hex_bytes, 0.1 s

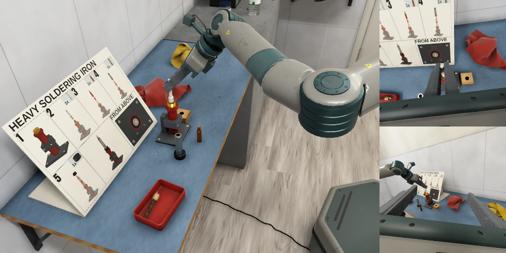R 312 389 1155, -94 7 -34, -30 29 91, 128. L -82 529 835, -63 75 19, 29 0 96, 9. Camera 721, -3 64 77, 100 4 0

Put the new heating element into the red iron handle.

8008008008008008000007F47FF809800800800F03
